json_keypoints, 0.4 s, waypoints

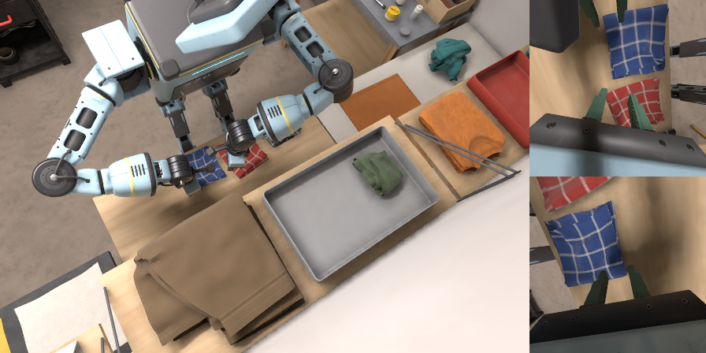R 333 -205 818, -6 17 -98, 100 -5 -7, 35. L 346 -66 874, -8 -13 -99, -91 42 2, 37. Base. Camera 746 -314 1988, -25 27 -93, 53 84 10
{"right": {"points": [340.2, -225.4, 936.2, 305.2, -203.1, 820.3, 360.4, -206.1, 816.3]}, "left": {"points": [354.8, -50.6, 992.8, 319.7, -54.5, 874.7, 371.5, -78.3, 873.8]}, "base": [0.0, 0.0, 0.000]}

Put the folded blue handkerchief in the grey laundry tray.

{"right": {"points": [340.1, -225.4, 935.9, 305.1, -203.2, 819.9, 360.3, -206.1, 815.9]}, "left": {"points": [350.9, -85.3, 935.8, 310.8, -94.9, 819.9, 362.0, -111.7, 816.2]}}
